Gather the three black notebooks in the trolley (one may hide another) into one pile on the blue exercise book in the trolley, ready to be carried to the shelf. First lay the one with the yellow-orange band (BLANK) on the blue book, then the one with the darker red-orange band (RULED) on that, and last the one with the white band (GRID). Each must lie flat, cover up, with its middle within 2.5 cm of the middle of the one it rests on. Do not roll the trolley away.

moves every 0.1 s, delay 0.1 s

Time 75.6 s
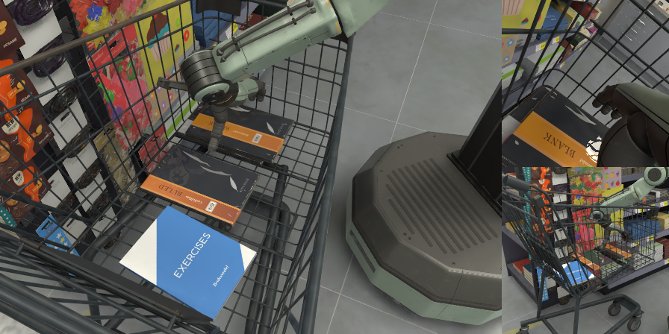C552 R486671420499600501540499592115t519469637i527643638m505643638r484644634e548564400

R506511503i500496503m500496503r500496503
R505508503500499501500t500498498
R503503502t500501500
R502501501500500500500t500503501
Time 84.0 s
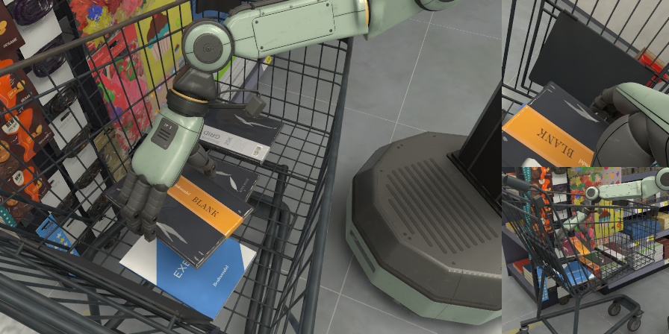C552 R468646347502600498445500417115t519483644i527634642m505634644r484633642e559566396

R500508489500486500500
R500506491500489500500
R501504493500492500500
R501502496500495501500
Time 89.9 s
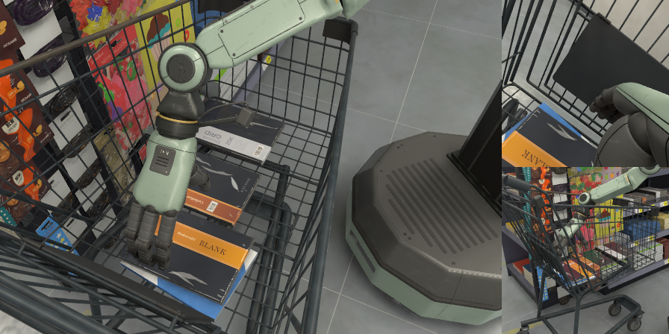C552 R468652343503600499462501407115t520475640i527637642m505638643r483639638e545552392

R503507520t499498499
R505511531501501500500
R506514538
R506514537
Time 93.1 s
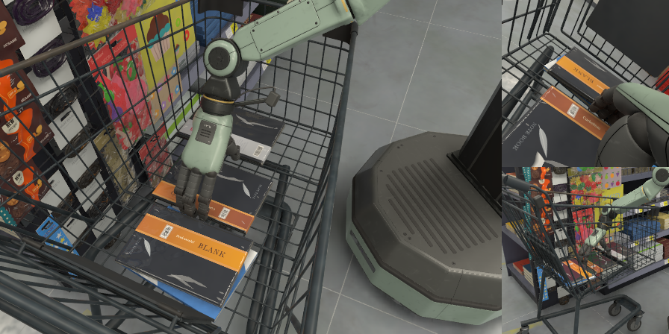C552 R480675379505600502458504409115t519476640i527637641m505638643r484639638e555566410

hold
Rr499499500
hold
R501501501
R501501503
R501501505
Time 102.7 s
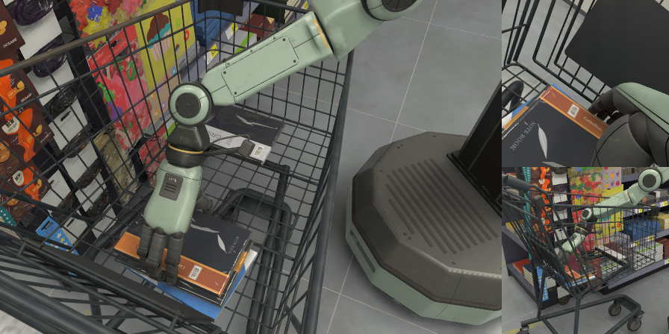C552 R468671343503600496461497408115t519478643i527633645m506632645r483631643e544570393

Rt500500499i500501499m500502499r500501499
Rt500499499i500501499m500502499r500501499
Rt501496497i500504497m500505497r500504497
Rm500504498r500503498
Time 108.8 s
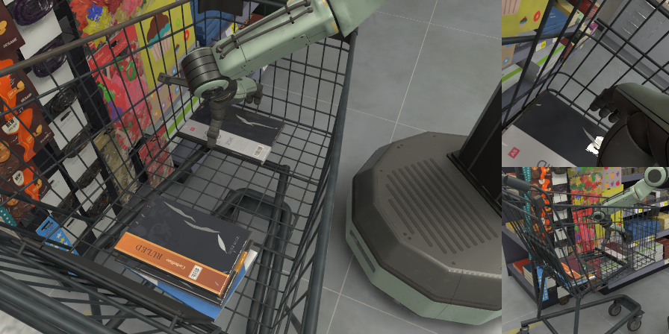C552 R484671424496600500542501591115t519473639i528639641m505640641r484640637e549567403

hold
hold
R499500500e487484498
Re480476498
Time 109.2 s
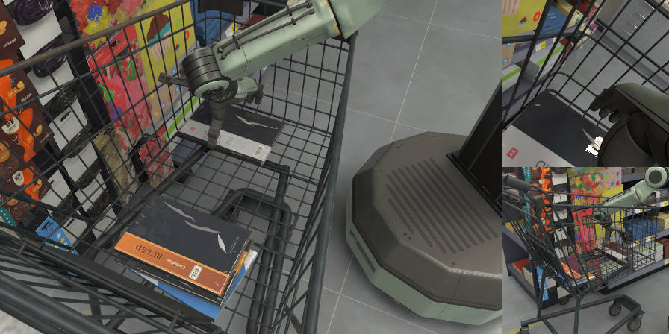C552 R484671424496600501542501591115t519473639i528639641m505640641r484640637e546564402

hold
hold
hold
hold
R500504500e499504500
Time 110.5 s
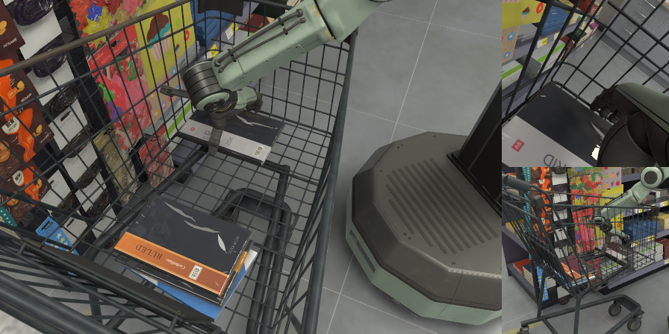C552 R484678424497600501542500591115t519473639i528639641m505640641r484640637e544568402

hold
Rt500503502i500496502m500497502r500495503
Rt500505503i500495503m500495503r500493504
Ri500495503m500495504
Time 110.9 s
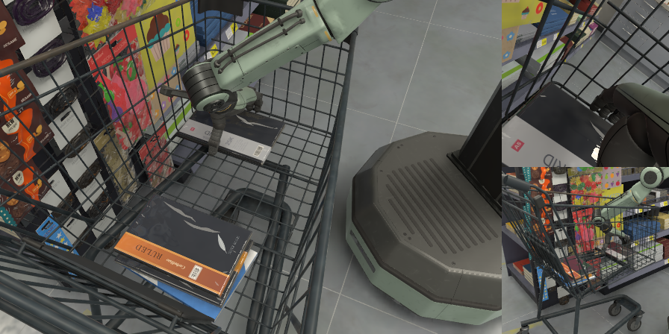C552 R484678424497600502542500591115t519474640i528637642m505640641r484638639e543568402

Ri500497503m500494504r499496503
Rt500500501i500497503m500494504
Rt500501500i500499501m500496501r500497502
Rt500512503i499493502m500493501
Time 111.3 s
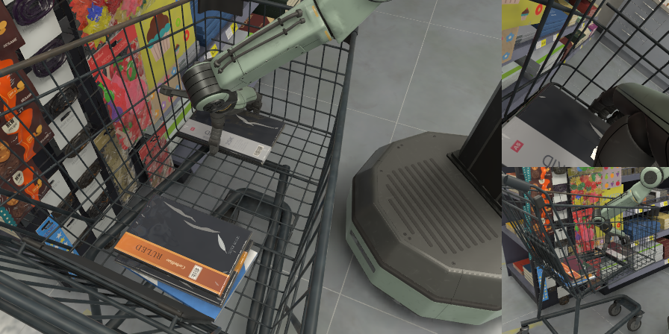C552 R484677424497600502542499591115t519477642i528634645m505638644r484633642e543568402

Rt501523505i499488502m500491501
R499503499t500521505r500495501
Rt500521505i500486504m500489503r500493502
Rt500522505i500484505
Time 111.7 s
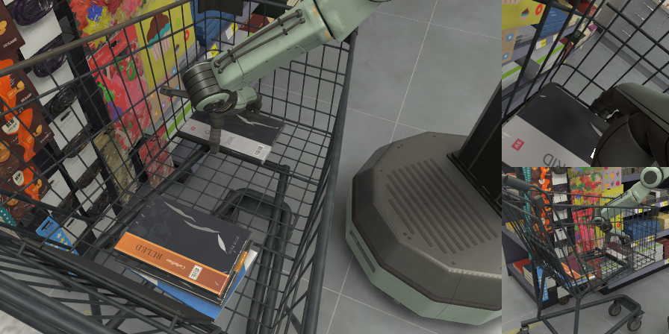C552 R484677424498600502542499591115t520481643i527633644m505635643r484633643e543567402

Rt500524505i500483505
Rt499523505i500483505
hold
Rt499520504i500484505m500492502
R499504499
Rt499518504i500485505m500493503
Rt498517504
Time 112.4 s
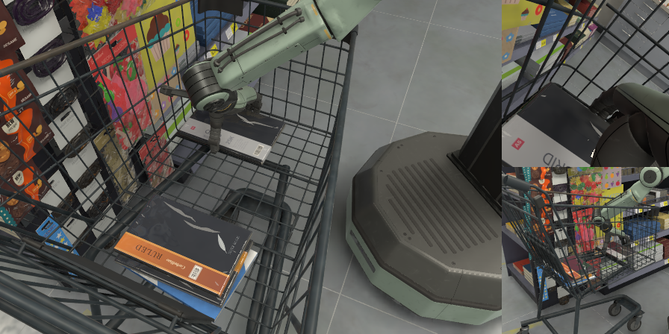C552 R484677424498600502542499591115t520482644i527633644m505634644r484632643e543567402

Rt498516504
Rt498515503i500486504m500494502
R499503499498502501500t498514503i501488504e508511502
R501499498498505501500t498513503m500495502r500494502e517522504
R502497498498506501500t498512502m500495501
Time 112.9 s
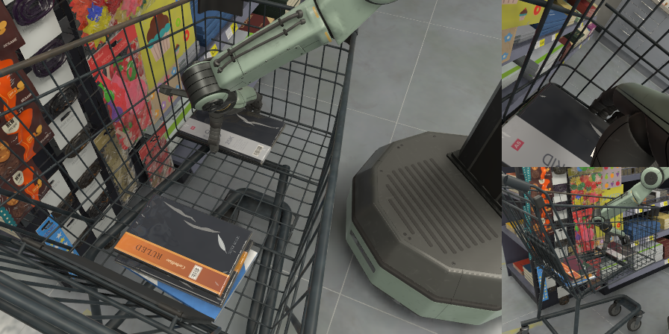C552 R484677424498600502545499589115t520481644i528633645m505633645r484632643e546571402

R501497499t497511503i500489504m500497501
Rt497510502
Rt497509502i500490503
Rt498509502m500498500
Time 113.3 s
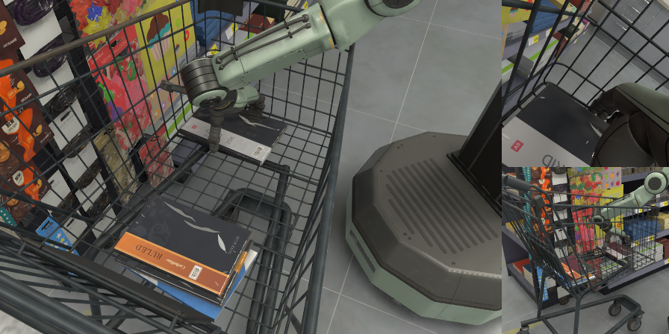C552 R484676424497600501547501588115t519480644i527633645m505633646r484632643e548574403

R500497500t498508501i501492502m500499500e499498500
R500492500t498507501e499492500
R500484500t498508501e499484500
R500476500t498510503i500489504m500497501r500493502e505485500
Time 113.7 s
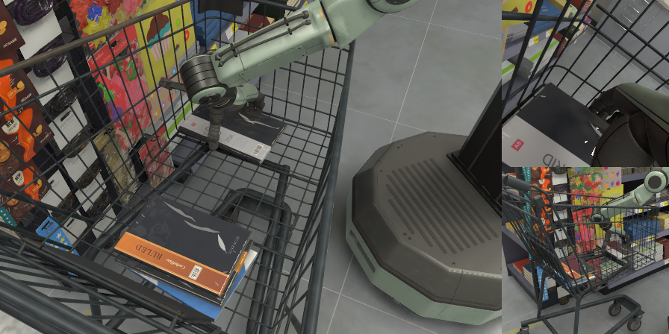C552 R484673424497600501547501588115t520481643i528633644m505634645r484632643e548571403

R500472500t498512503i500488504m500496501e510490501
R501475500t498513503e507488500
R501478500m500498500e502481500
R500478500t498512503i500490503e500479500
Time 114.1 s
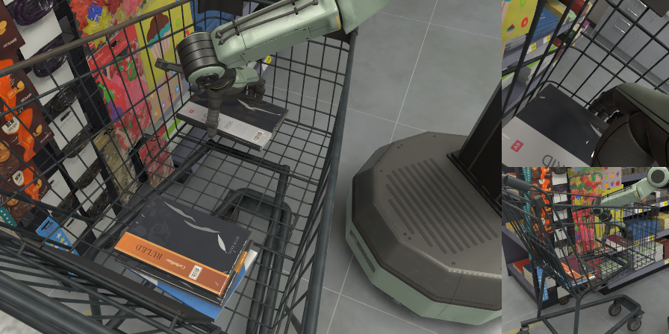C552 R484661424497600501547501588115t519480643i528632645m505633645r484631643e551564403

R500478500e499478500
R500482500t498510502e495473499
R500488500e490471498
Ri500490503r501494502e492482499
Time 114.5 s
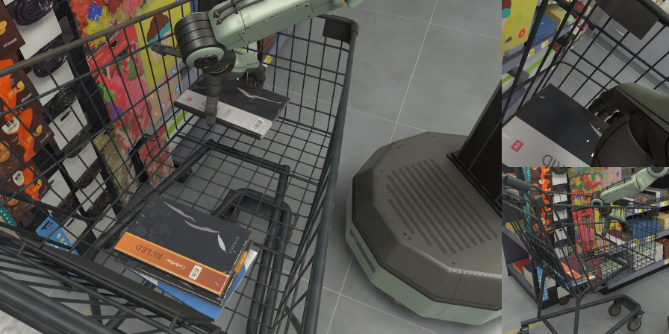C552 R484654424497600501547501588115t520480644i528632645m505633645r483631643e549553403

Rt498509502m500498500e497496499
hold
Rr500493502
hold
R499498499500499500500
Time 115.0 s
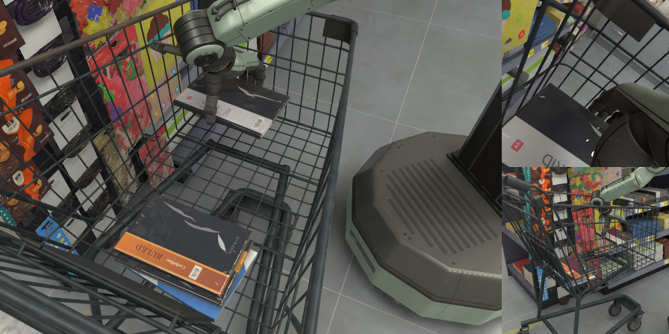C552 R484654424497600501547501588115t520480644i528632645m505633645r484632643e548551403

R499496495500496500500
R501493490500492500500
R502490487500488500500
R501488484500486500500
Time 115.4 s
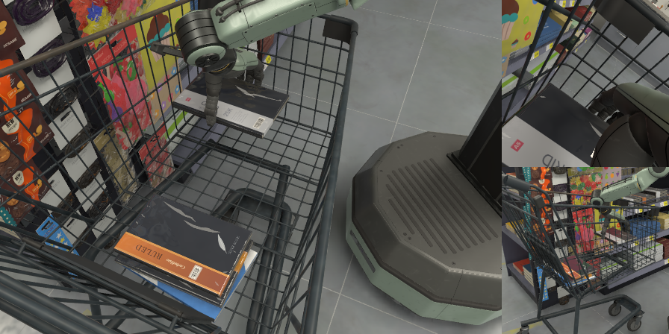C552 R484652421497600500539501592115t520480644i528632645m505633645r484632643e558561402

R501487483501485500500
R500486481500483500500
R499486482500482500500
R498486482500481501500
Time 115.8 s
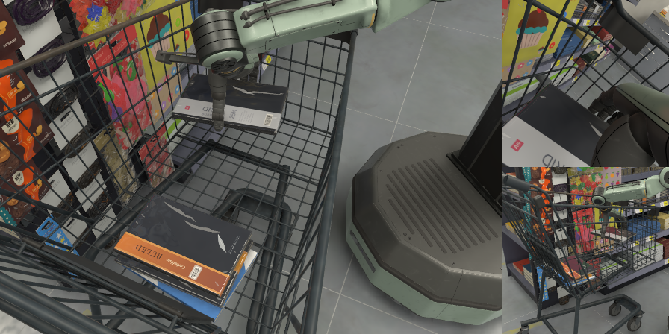C552 R485646413497600500515500599115t520480644i528632645m505633645r484632643e569569399

R497487483500482501500
R496488484500482500500
R496489485500482500500t497510502i500489504r501493502
R495490485500482500500
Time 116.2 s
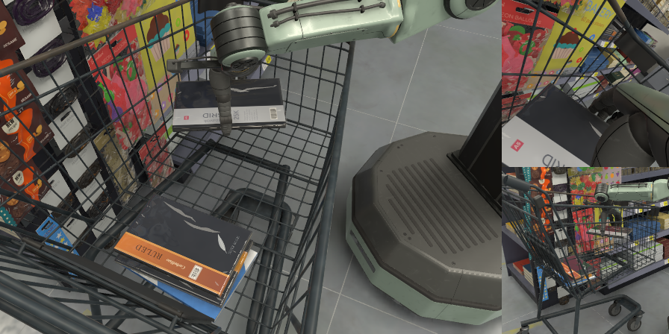C552 R483640405497600499486500599115t520480644i528632645m505633645r484632643e577574399

R496491485500482500500
R495492486500482501500
R495494486500482501500t497509502
R495494486500482500500
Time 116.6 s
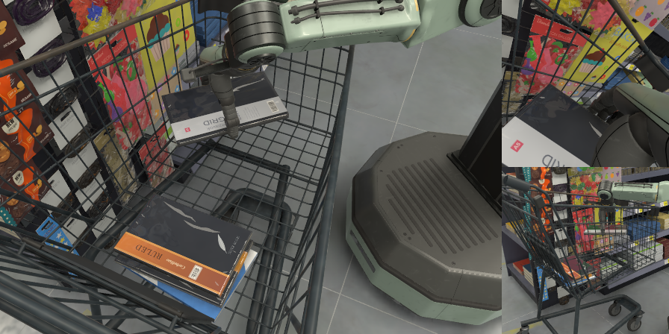C552 R481637399497600499459500591115t519480644i528632645m505633645r484632643e582577399

R496495486500482500500t497508501m499499500
R495495486499482500500
R496496486499482500500
R496497486500482500500
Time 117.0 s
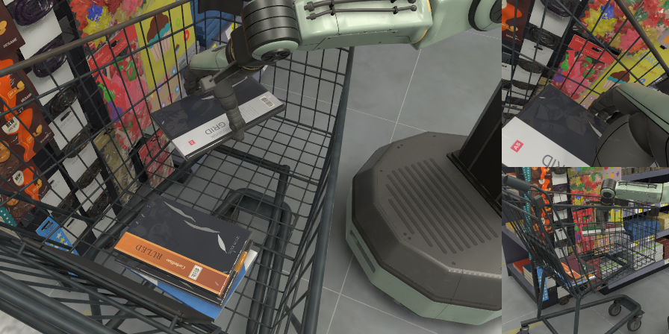C552 R479635392498600498435500576115t519480643i528632645m505633645r484632643e586579400

R496498486500482501500t497510502
R496499486499482501500i500488504m501498501
R496499486499482500500
R496499486500482500500r500492502
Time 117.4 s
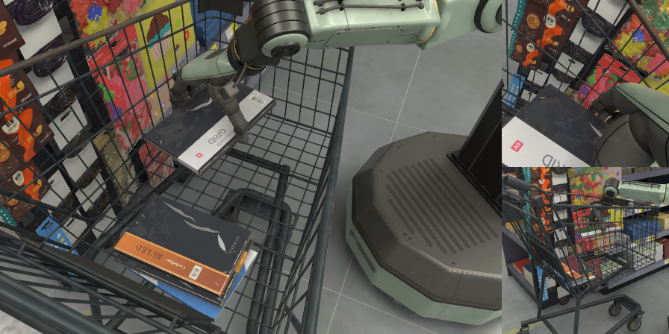C552 R477635386498600497416500554115t519481643i528632645m505633645r484632643e588580401

R496499485500482501500
R496500485499482501500t497509502m500498500
R496500485499482500500t497508501i500489503r500493502
R496501485500482500500
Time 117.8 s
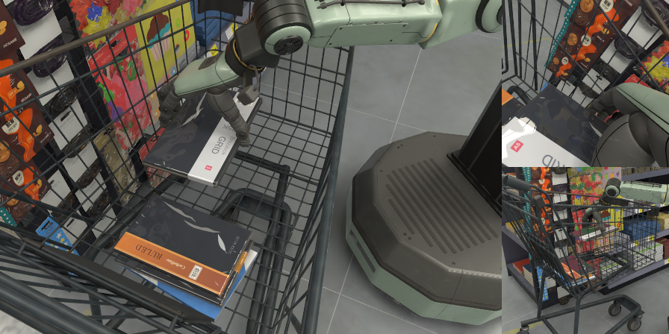C552 R475635379499600497404500528115t519480643i528632645m505633645r484631643e589580402

R495501486500482500500t497507501m500499500
R496501486499482500500t498509502
R496501485499482501500t498512503i500488504m500498501
R496502485500482501500t498513503i500487504r500493502
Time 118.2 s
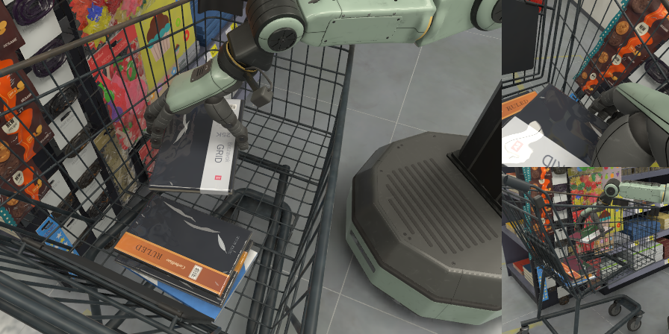C552 R473636372500600496400500500115t519480643i528632645m505633645r484631643e587579402

R497502485500482500500
R497502485499482500500t498511502i500487504
R496503485499482500500t497510502i500488504m500498500
R496504485500482500500t497509502
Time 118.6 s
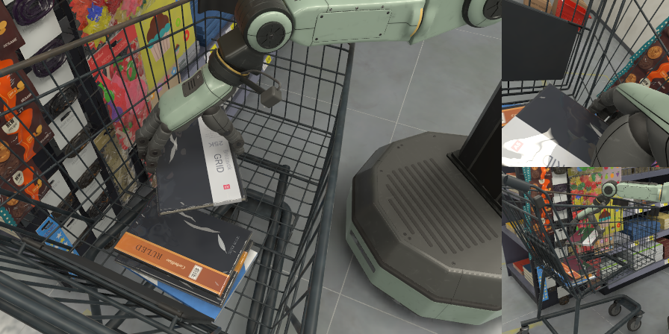C552 R472637365500600496404499471115t520481643i528632645m505633645r484632643e582577402

R497504484500482500500t497508502
R497504484499482500500i500489503m500499500
R496504484499482500500
R496504484499482500500t498508501i500490503
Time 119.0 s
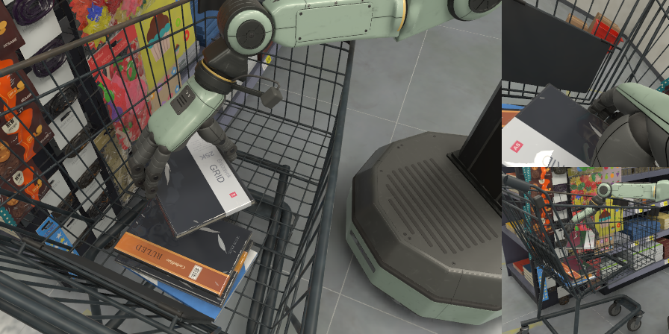C552 R470640358502600496416499445115t519480643i528632645m505633645r484631643e574573400

R497504484500482500500t498507501
R497504484500482500500
R497504484499482500500t498509502i500489503
R497505484499483500500t498511503i500488504
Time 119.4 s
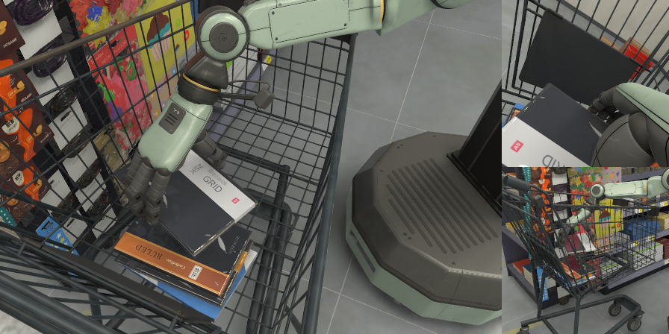C552 R469642351503600497435499424115t519480643i528632645m505633645r483631643e563565398

R497504486500485500500m500498501
R497503488500487500500
R498502490499489500500r501493502
R499501492499491500500t498510502i500489503m500499500
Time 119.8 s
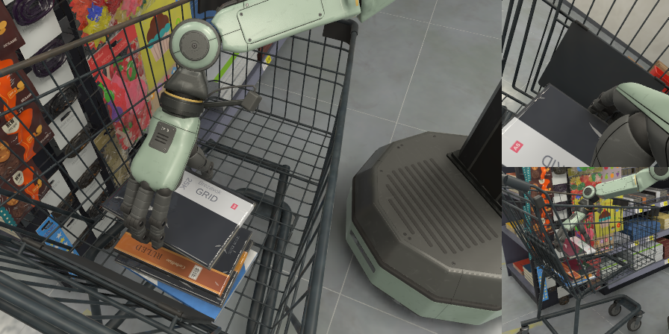C552 R468645345503600497454499411115t519480643i528632645m505633645r483631644e550552394

R500500496500494500500t498509502i500490503
Rt498507501m500500499
R500500500r500493502
Re503504500
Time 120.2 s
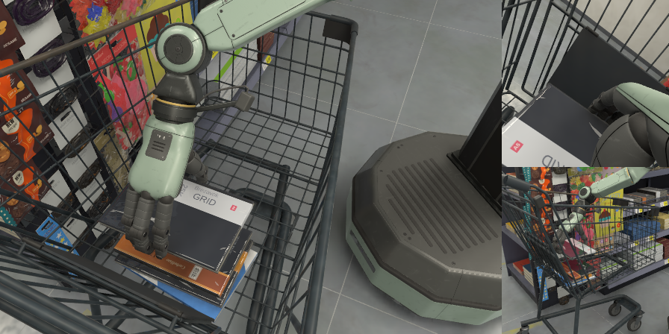C552 R468645343504600497461499408115t519480643i528632645m505633645r484631644e544544392

Rt498509502m500499501
Rt498511503i500488504m500498501
Rt498512503i500487504
hold
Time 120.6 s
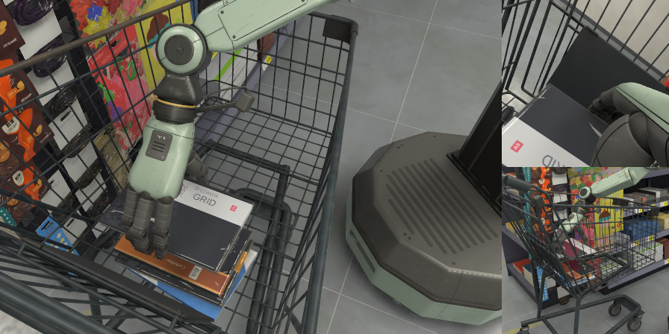C552 R468645343504600497460499408115t519480643i528632645m505633645r484631644e546546393

Rt498510502i500488503m500499500
R500504500t498509502i500489503e502507500
R500512500e502515500
R500519500e501520500
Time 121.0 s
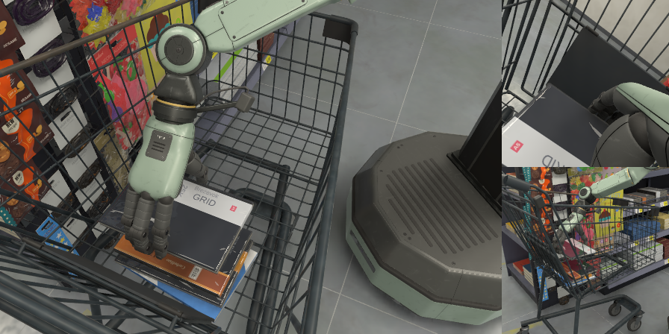C552 R468647343504600497460499408115t519480643i528632645m505633645r484631644e546549393

R499524500e493510498
R499527500e489505497
R499525500e495513498
R499522500500500500500e499520499
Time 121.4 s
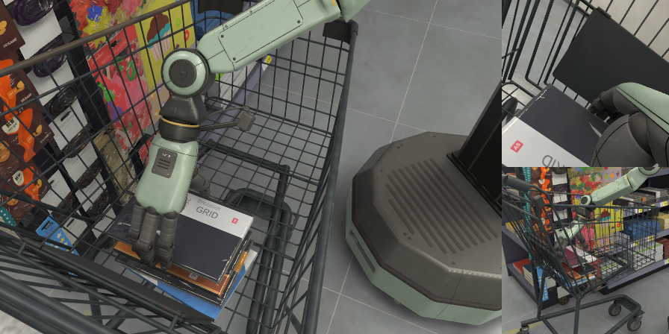C552 R468658343503600497460499408115t519480643i528632645m505633645r484631644e543555392

R498520499e500521500
R498519499e501523500
R499515500e512539503
R500508500e510528503
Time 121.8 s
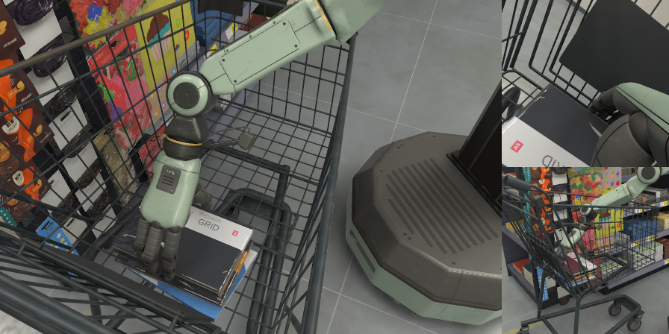C552 R468667343503600497460499408115t519480643i528632645m505633645r484631644e545568392

Re503507501
hold
hold
hold
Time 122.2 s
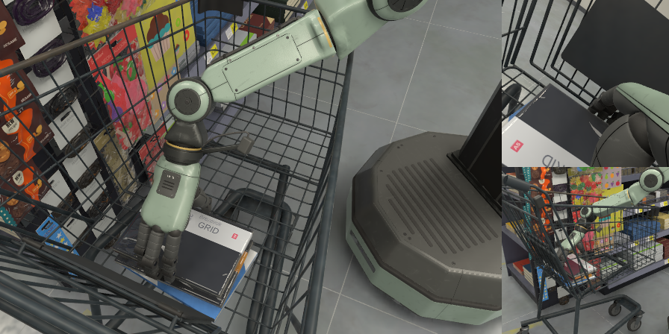C552 R468668343503600497460499408115t519480643i528632645m505633645r484631644e546569393

Rt499506501i500492503r500495502
R500501501t500502500i500498501m500499500r500499500
R500500501t500499500i500500499m500501500r500500499
Rt500499499i500500499m500501499r500500499
Rt499499499i500500499m500501499r500501500
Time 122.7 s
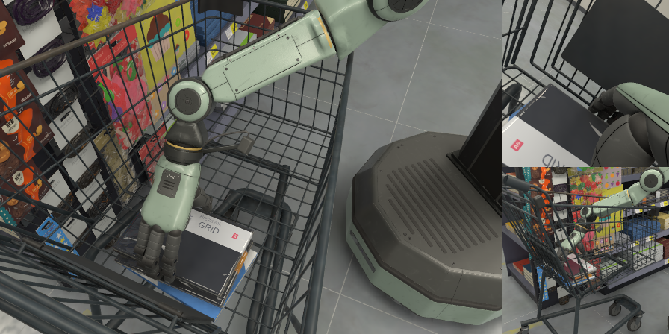C552 R468668343503600497460499408115t520478643i528633644m505634645r483632642e546570393

Rt500499499i500501500m500502499r500501500
Rt499497498i500503498m500503498r500503499
Rm500501499
Ri500502499r500502498
R500496500t500499500m500501500r500503497e502500500
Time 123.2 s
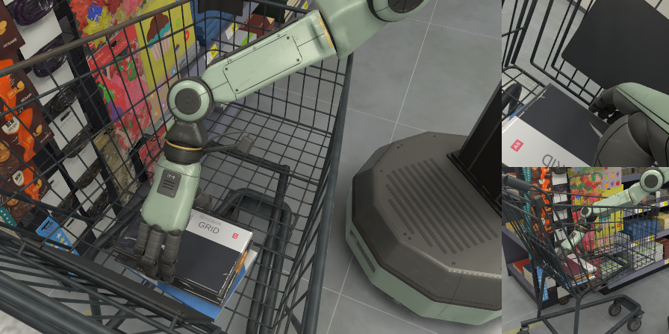C552 R468668343503600497460499408115t519475640i528636642m505636643r483635642e546570393

R500489500r500503497e502493500
R500482500e502486500
R501477500m500501500e506488501
R501475500e509491502
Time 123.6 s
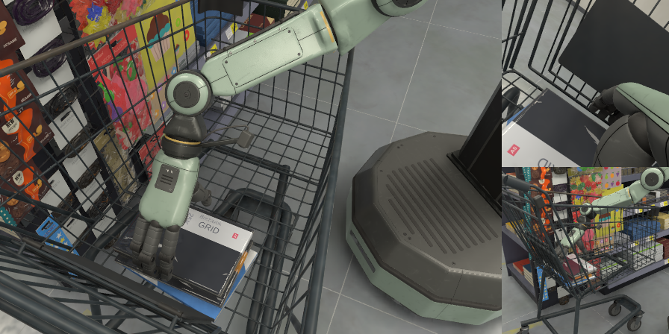C552 R467662343503600497460499408115t519474641i528637642m505637643r483638639e548566393

R501479500e503485501
R500482500e499479500
R500482500i500501500e499479500
R500481500e500481500
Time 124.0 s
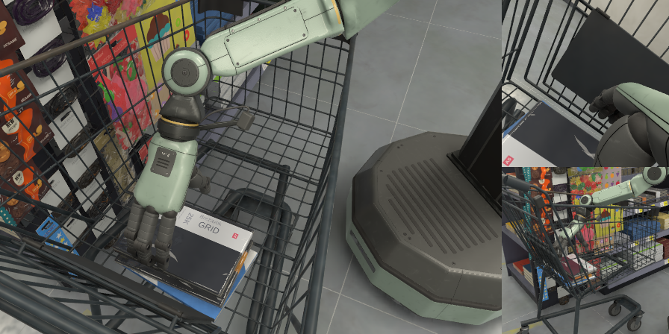C552 R468653343503600497460499408115t519474641i528637642m505637643r483638638e549559393

R500480500e501483500
R501482500e501482500
R501482500e500480500
R500481500e499479500
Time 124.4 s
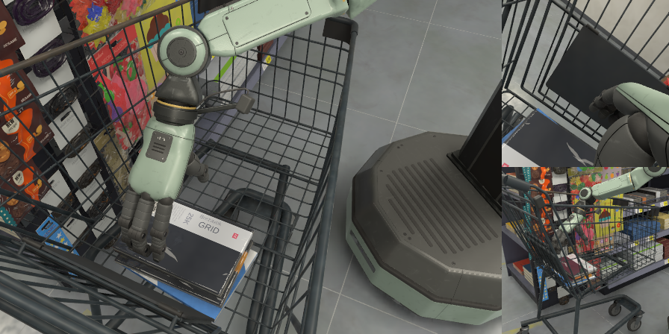C552 R468644343503600497460499408115t519474641i528638642m505637643r483638638e549550393

R500483500e496476499
R500490500e491472498
Re494483498
hold
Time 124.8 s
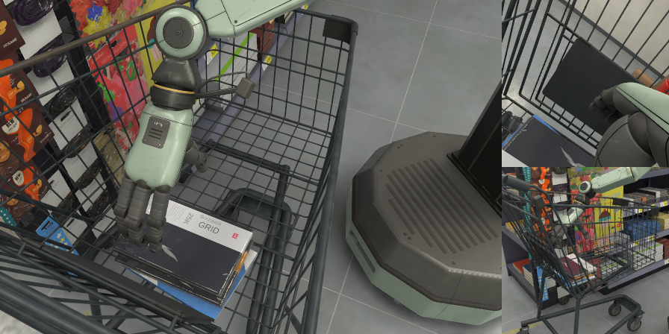C552 R468638343503600497460499408115t519474641i528638642m505637643r483638638e546541393

hold
hold
hold
hold
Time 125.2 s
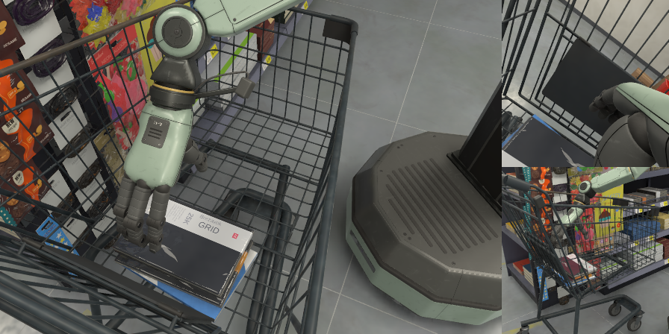C552 R468638343503600497460499408115t519474641i528638642m505637643r483638638e547541393

hold
hold
hold
hold
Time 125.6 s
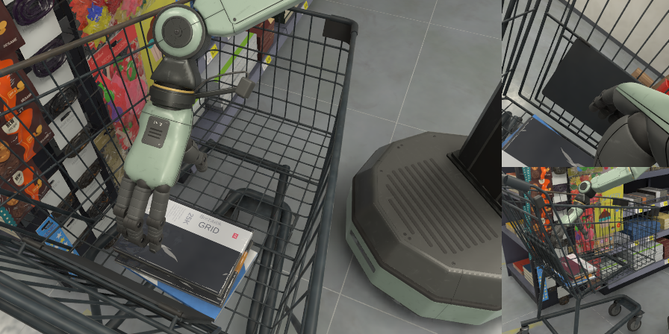C552 R468638343503600497460499408115t519474641i528638642m505637643r483638638e547541393

hold
hold
hold
hold
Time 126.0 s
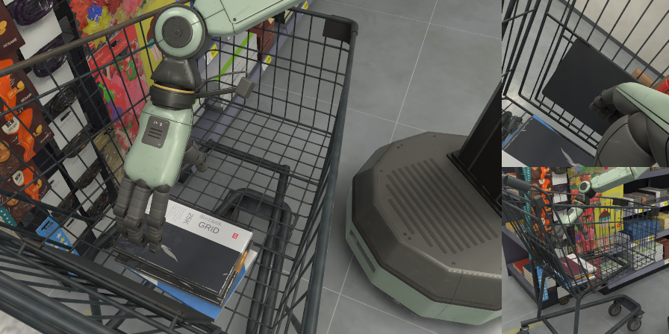C552 R468638343503600497460499408115t519474641i528638642m505637643r483638638e547541393

done
